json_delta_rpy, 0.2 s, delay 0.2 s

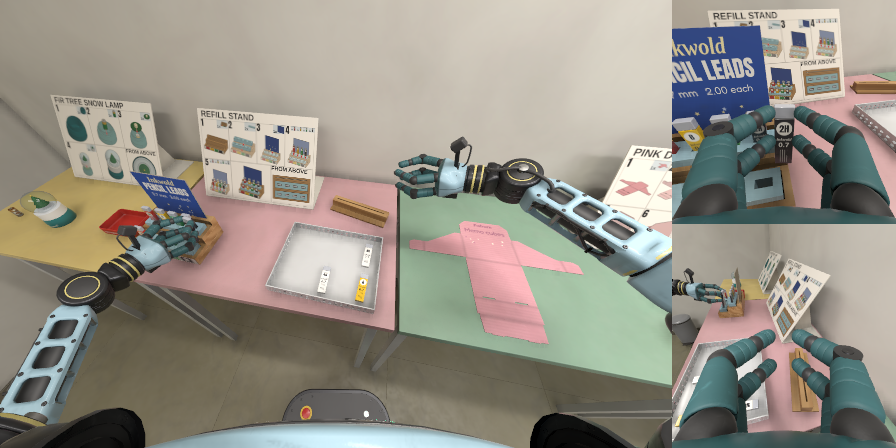R 575 -157 249, 43 86 -26, 90 -43 5, 16, tips 19 -16 131, 19 16 131, -19 16 132, -19 -16 131. L 506 402 126, 92 -35 -19, -36 -93 -4, 18, tips 18 18 130, 19 -17 130, -19 -17 131, -19 17 131. Base. Head 1 49. Camera 130 1 584, 65 1 -76, 1 -100 0

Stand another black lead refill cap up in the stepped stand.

{"left": {"position": {"x": -0.5, "y": 1.8, "z": -1.0}, "grip": 0.03}}
